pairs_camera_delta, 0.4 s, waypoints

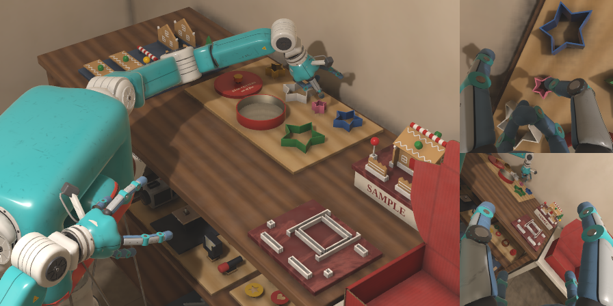R -166 115 1349, 59 -24 77, 79 38 -49, 126, tips 0 -73 123, 72 0 123, 0 72 123, -72 0 123. L 246 -176 2139, 49 62 61, 27 56 -78, 34, tips 0 24 124, 73 0 123, 0 -24 123, 17 0 79. Camera 1204, -3 -81 -59

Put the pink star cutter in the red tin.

R: position x=+0 y=+0 z=+0 rotation rx=+0.0 ry=-0.1 rz=+0.0 | L: position x=+0 y=+40 z=+29 rotation rx=+0.1 ry=-0.3 rz=-0.4 thumb thumb_x=+0 thumb_y=+0 thumb_z=+0 middle middle_x=+0 middle_y=+0 middle_z=+0 ring ring_x=+0 ring_y=+0 ring_z=+0
